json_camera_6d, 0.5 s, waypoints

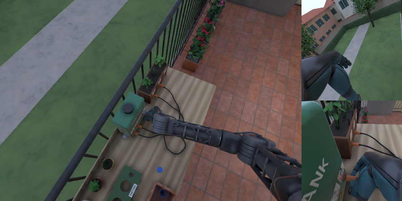R -24 85 848, -58 29 76, 52 -59 62, 1, tips 13 35 107, 18 56 110, 6 45 63, -10 43 56. L -446 -115 198, 0 41 91, 33 86 -38, 96, tips 15 12 123, 21 -106 124, 4 -106 125, -13 -107 122. Base. Head -19 66. Camera 850, 0 -41 -91
{"right": {"position": [-0.024, 0.085, 0.848], "rotation": [-0.632, -0.751, -0.190, 0.516, -0.591, 0.619], "gripper": 0.001, "thumb": [0.013, 0.035, 0.107], "index": [0.018, 0.056, 0.110], "middle": [0.006, 0.045, 0.063], "ring": [-0.010, 0.043, 0.056]}, "left": {"position": [-0.446, -0.115, 0.198], "rotation": [0.946, -0.297, 0.133, 0.326, 0.864, -0.385], "gripper": 0.096, "thumb": [0.015, 0.012, 0.123], "index": [0.021, -0.106, 0.124], "middle": [0.004, -0.106, 0.125], "ring": [-0.013, -0.107, 0.122]}, "base": [0.000, 0.000, 0.000], "head": [-0.331, 1.149]}

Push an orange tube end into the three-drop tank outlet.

{"right": {"position": [-0.043, 0.073, 0.844], "rotation": [-0.565, -0.799, -0.205, 0.575, -0.560, 0.596], "gripper": 0.000, "thumb": [0.020, 0.058, 0.090], "index": [0.025, 0.029, 0.087], "middle": [0.006, 0.045, 0.063], "ring": [-0.010, 0.043, 0.056]}, "left": {"position": [-0.447, -0.116, 0.197], "rotation": [0.946, -0.296, 0.135, 0.325, 0.865, -0.383], "gripper": 0.096, "thumb": [0.015, 0.012, 0.123], "index": [0.021, -0.106, 0.124], "middle": [0.004, -0.106, 0.125], "ring": [-0.013, -0.107, 0.122]}, "base": [0.000, 0.000, 0.000], "head": [-0.329, 1.149]}
